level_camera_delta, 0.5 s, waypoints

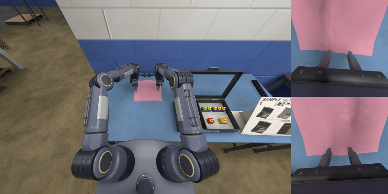R 115 693 608, 0 100 0, -3 0 100, 45. L -88 690 601, 0 100 0, 2 0 -100, 45. Base. Head 0 54. Camera 743, 0 81 58, 100 0 0

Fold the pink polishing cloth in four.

R512535505500501500500 L512540508501500500500 B500500500 E499500
